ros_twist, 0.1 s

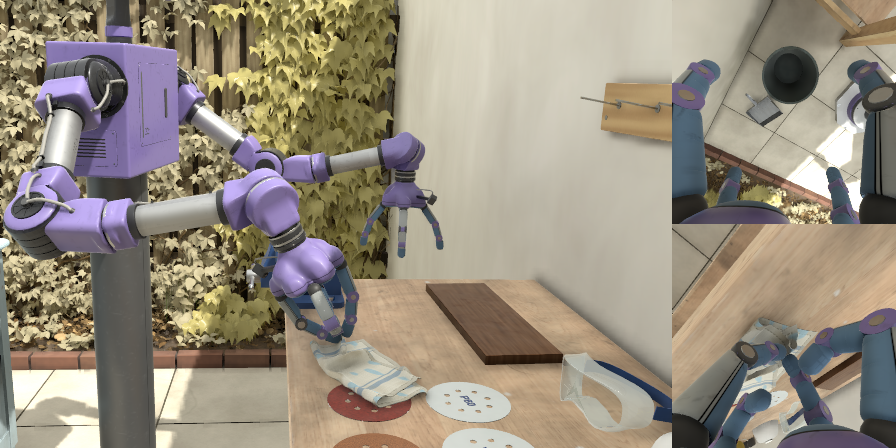R 628 -520 918, 46 11 -88, 85 21 47, 0, tips 0 -9 178, 34 0 133, 0 10 178, -34 0 132. L 736 258 892, 0 0 -100, 0 -100 0, 195, tips 0 110 179, 110 0 179, 0 -110 179, -110 0 179. Camera 717 -1598 1354, -9 97 -22, 99 10 3

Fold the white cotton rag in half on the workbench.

right_twist: {linear: {x: 0.026, y: 0.018, z: 0.040}, angular: {x: 0.00, y: 0.00, z: 0.00}}
right_gripper: {position: 0.000}
right_thumb: {thumb_x: 0.000, thumb_y: 0.000, thumb_z: 0.000}
right_index: {index_x: 0.000, index_y: 0.000, index_z: 0.000}
right_middle: {middle_x: 0.000, middle_y: 0.000, middle_z: 0.000}
right_ring: {ring_x: 0.000, ring_y: 0.000, ring_z: 0.000}
left_twist: {linear: {x: 0.000, y: 0.000, z: 0.000}, angular: {x: 0.00, y: 0.00, z: 0.00}}
left_gripper: {position: 0.195}
left_thumb: {thumb_x: 0.000, thumb_y: 0.000, thumb_z: 0.000}
left_index: {index_x: 0.000, index_y: 0.000, index_z: 0.000}
left_middle: {middle_x: 0.000, middle_y: 0.000, middle_z: 0.000}
left_ring: {ring_x: 0.000, ring_y: 0.000, ring_z: 0.000}
